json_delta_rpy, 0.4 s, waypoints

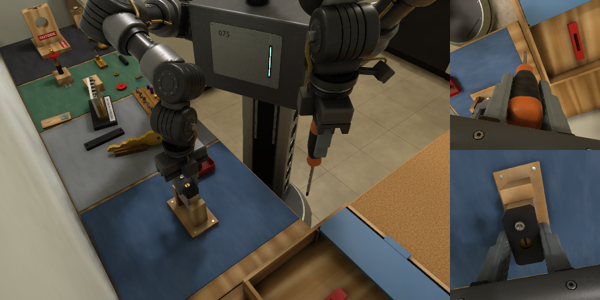R 515 21 1029, 0 0 -100, -89 45 0, 34. L 469 302 1250, 0 0 -100, 89 46 0, 29. Base. Camera 920 370 1689, -60 -35 -72, -46 89 -4

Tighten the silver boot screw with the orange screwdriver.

{"right": {"position": {"x": 0.1, "y": 0.1, "z": -2.1}, "rotation": {"roll": 0.0, "pitch": 0.0, "yaw": -0.5}, "grip": 0.54}, "left": {"position": {"x": 0.4, "y": 0.1, "z": 0.0}, "grip": 0.00}, "base": {"forward": -0.1, "left": 0.0, "turn_left": 0.0}}
